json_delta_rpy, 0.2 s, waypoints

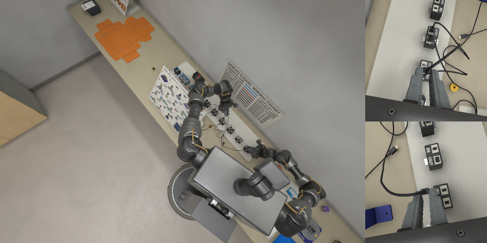R 449 -86 902, 13 45 -88, 97 -26 0, 12. L 564 199 942, -13 -46 -88, -96 26 0, 12. Base. Camera -115 233 2284, 30 14 -94, 58 -81 6

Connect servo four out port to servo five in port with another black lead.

{"right": {"position": {"x": 0.4, "y": -0.7, "z": -0.5}, "rotation": {"roll": 0.1, "pitch": 0.1, "yaw": 0.0}, "grip": 0.00}, "left": {"position": {"x": 19.3, "y": -39.4, "z": -25.2}, "rotation": {"roll": 0.2, "pitch": -0.1, "yaw": 0.0}, "grip": 0.00}, "base": {"forward": 0.1, "left": 0.0, "turn_left": 0.0}}
